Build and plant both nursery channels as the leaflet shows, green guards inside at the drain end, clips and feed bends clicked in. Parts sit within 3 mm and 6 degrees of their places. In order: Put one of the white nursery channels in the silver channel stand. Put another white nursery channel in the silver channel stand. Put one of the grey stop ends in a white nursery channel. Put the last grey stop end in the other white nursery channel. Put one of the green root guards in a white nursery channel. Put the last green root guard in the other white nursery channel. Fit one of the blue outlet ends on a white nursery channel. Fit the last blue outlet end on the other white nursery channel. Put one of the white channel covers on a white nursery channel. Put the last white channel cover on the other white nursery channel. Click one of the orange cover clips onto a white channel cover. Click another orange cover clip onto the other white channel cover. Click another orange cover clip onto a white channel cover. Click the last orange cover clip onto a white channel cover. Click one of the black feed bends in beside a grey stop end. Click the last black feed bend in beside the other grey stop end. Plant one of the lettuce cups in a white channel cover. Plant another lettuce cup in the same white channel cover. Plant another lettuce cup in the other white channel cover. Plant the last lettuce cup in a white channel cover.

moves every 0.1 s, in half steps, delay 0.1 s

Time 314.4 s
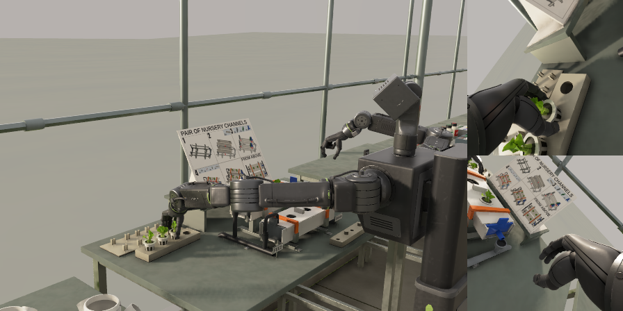C514 R601624753487599505408486536027t512519604i520559606m506560606r492534556l482533550e695598713 L451672652491600503537506407036t513486605i518438606m503437605r490435602l477436592e511611576

Lt500497500m500503500l500501500
Lt500497499i499504499m500501499r500507500l500506500
hold
Lt500495499i500505499m500502500r500506500l500507500
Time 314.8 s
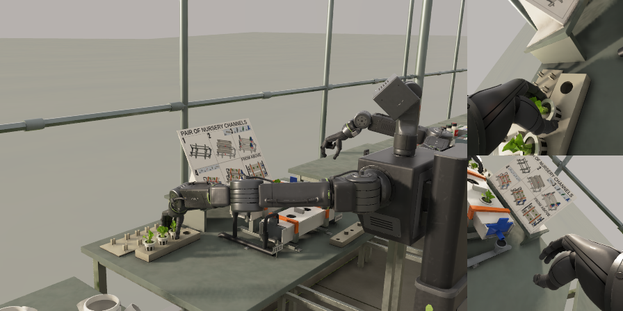C514 R601624753487599505408486536027t512519604i520559606m506560606r492534556l482533550e695598713 L451672652491600503537506407031t513483605i518440605m503439605r490442603l477440592e511611576

hold
hold
hold
L502478498
